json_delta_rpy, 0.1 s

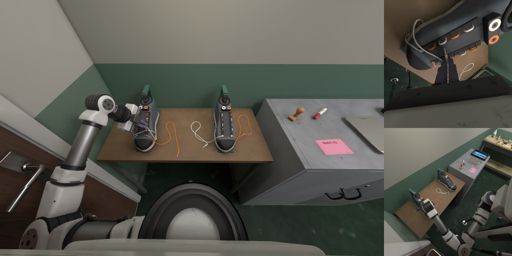R 650 240 126, 35 -30 -89, 88 -23 42, 5. Base. Camera 246 1 601, 63 1 -77, 1 -100 0

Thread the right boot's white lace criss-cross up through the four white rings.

{"arm": {"position": {"x": 1.9, "y": 4.7, "z": -0.7}, "rotation": {"roll": -0.5, "pitch": 0.0, "yaw": 0.5}, "grip": 0.00}}
